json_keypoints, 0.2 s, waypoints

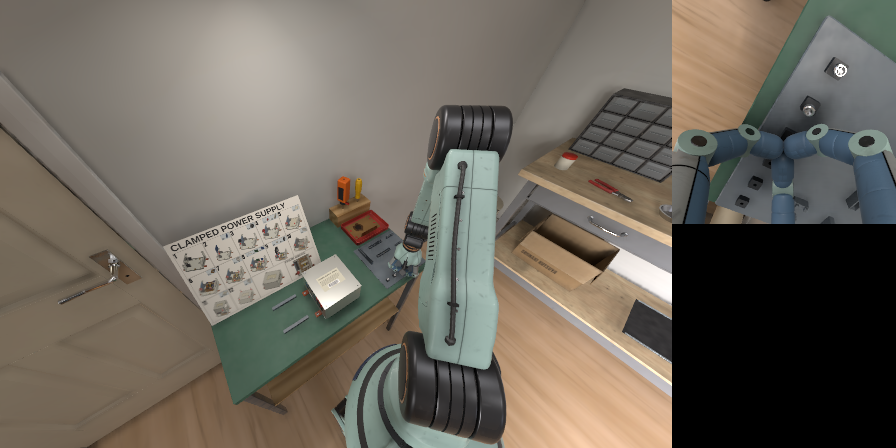R 270 -306 18, -1 0 -100, 100 0 -1, 3, tips 0 -10 132, 8 4 132, -9 4 132. Base. Camera 34 165 769, 56 -39 -73, -57 -82 0
{"arm": {"points": [271.1, -306.5, 137.6, 258.5, -306.3, 17.8, 281.2, -306.3, 17.5], "thumb": [0.0, -9.6, 131.9], "index": [7.8, 4.1, 131.9], "middle": [-8.7, 3.9, 131.9]}, "base": [0.0, 0.0, 0.000]}

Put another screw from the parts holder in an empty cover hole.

{"arm": {"points": [271.4, -306.2, 136.1, 260.1, -306.0, 16.3, 280.1, -306.0, 16.0], "thumb": [0.0, -6.9, 130.6], "index": [3.8, 2.0, 128.8], "middle": [-4.2, 0.4, 127.9]}}
